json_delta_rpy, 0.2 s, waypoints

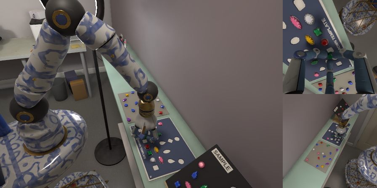R 381 -241 871, -1 0 -100, -9 100 0, 15, tips 0 -16 132, 14 7 132, -13 8 132. Base. Camera 43 -568 1467, 55 58 -60, 73 -68 1

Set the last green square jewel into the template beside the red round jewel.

{"arm": {"position": {"x": 0.3, "y": 0.2, "z": -2.1}, "rotation": {"roll": 0.0, "pitch": 0.1, "yaw": 0.0}, "grip": 0.00, "thumb": {"thumb_x": 0.0, "thumb_y": 2.8, "thumb_z": -1.6}, "index": {"index_x": -2.7, "index_y": -2.2, "index_z": -2.0}, "middle": {"middle_x": 3.6, "middle_y": -2.0, "middle_z": -2.5}}, "base": {"forward": 0.1, "left": 0.0, "turn_left": 0.0}}
